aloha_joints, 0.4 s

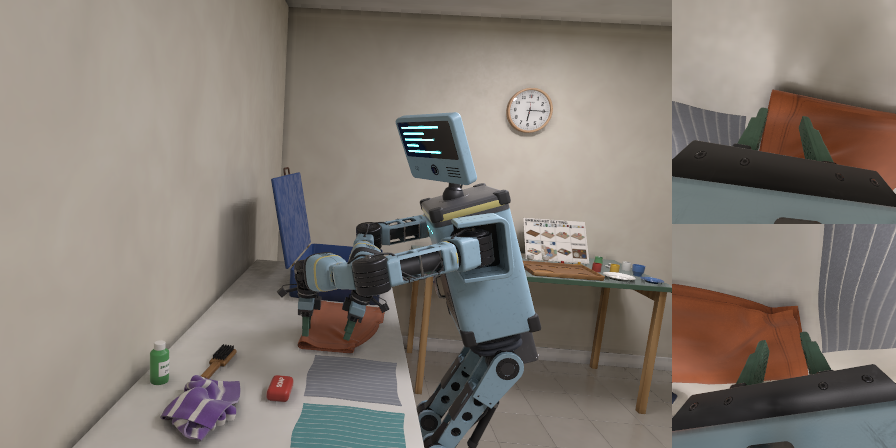R joints 100 -15 -104 80 -112 85 -82, 400 138 63, 26 -10 -96, 0 99 -11, 45. L joints 97 30 -92 83 84 -75 54, 537 143 65, -1 -11 -99, 2 -99 11, 45. Torso joints 461. Base. Camera 359 1640 662, 7 -99 -16, -99 -8 6
[1.692, 0.525, -1.614, 1.453, 1.470, -1.317, 0.951, 0.41, 1.742, -0.256, -1.823, 1.398, -1.949, 1.480, -1.429, 0.40, 0.461, 0.000, 0.000, 0.000]

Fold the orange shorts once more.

[1.647, 0.510, -1.651, 1.405, 1.447, -1.250, 0.926, 0.41, 1.684, -0.284, -1.873, 1.323, -1.985, 1.427, -1.443, 0.40, 0.461, 0.000, 0.000, 0.000]
